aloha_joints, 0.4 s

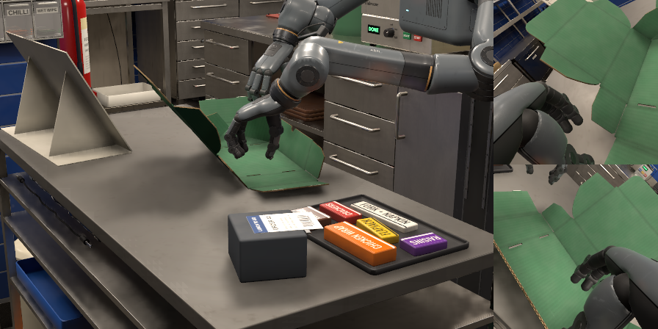R joints 36 46 -55 126 33 -81 52, 488 -50 971, -12 -5 -99, 92 37 -13, 65, tips 17 6 124, 27 87 125, 6 88 125, -16 87 121. L joints 27 46 -22 91 68 -60 -14, 640 243 942, 0 -13 -99, -79 61 -8, 40, tips 17 -19 124, 26 -75 125, 6 -75 124, -15 -75 121. Torso joints 729. Base. Camera 1138 1726 1404, -29 -91 -30, -95 31 -1
[0.476, 0.806, -0.392, 1.589, 1.193, -1.048, -0.251, 0.42, 0.017, -0.019, 0.124, 0.026, -0.075, 0.125, 0.006, -0.075, 0.124, -0.015, -0.075, 0.121, 0.634, 0.808, -0.958, 2.195, 0.579, -1.409, 0.914, 0.68, 0.017, 0.006, 0.124, 0.027, 0.087, 0.125, 0.006, 0.088, 0.125, -0.016, 0.087, 0.121, 0.729, 0.000, 0.000, 0.000]

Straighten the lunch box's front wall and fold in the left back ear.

[0.484, 0.793, -0.396, 1.563, 1.192, -1.037, -0.257, 0.42, 0.017, -0.019, 0.124, 0.026, -0.075, 0.125, 0.006, -0.076, 0.124, -0.016, -0.076, 0.121, 0.613, 0.795, -0.981, 2.165, 0.549, -1.382, 0.918, 0.68, 0.017, 0.005, 0.124, 0.028, 0.087, 0.125, 0.006, 0.088, 0.125, -0.017, 0.087, 0.121, 0.729, 0.000, 0.000, 0.000]
